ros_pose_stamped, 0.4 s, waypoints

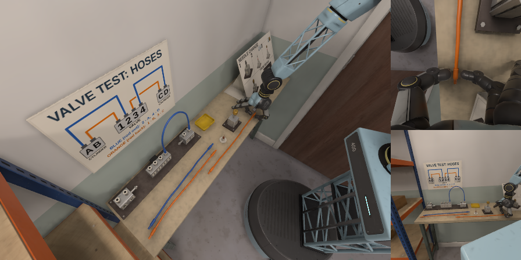R 483 -356 9, 4 0 -100, 93 -35 3, 18, tips 0 -22 158, 30 125 157, 0 20 160, -30 124 157. Camera 624 401 831, 16 -55 -82, -96 -30 1
pose: {position: {x: 0.4835, y: -0.3558, z: 0.0093}, orientation: {x: 0.823, y: 0.568, z: 0.015, w: 0.010}}
gripper: {position: 0.0182}
thumb: {thumb_x: 0.0000, thumb_y: -0.0219, thumb_z: 0.1581}
index: {index_x: 0.0303, index_y: 0.1245, index_z: 0.1571}
middle: {middle_x: 0.0000, middle_y: 0.0196, middle_z: 0.1602}
ring: {ring_x: -0.0303, ring_y: 0.1245, ring_z: 0.1570}

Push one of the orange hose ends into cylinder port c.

pose: {position: {x: 0.4834, y: -0.3562, z: 0.0034}, orientation: {x: 0.825, y: 0.564, z: 0.012, w: 0.015}}
gripper: {position: 0.0186}
thumb: {thumb_x: 0.0000, thumb_y: -0.0218, thumb_z: 0.1581}
index: {index_x: 0.0303, index_y: 0.1241, index_z: 0.1578}
middle: {middle_x: 0.0000, middle_y: 0.0195, middle_z: 0.1602}
ring: {ring_x: -0.0303, ring_y: 0.1242, ring_z: 0.1579}
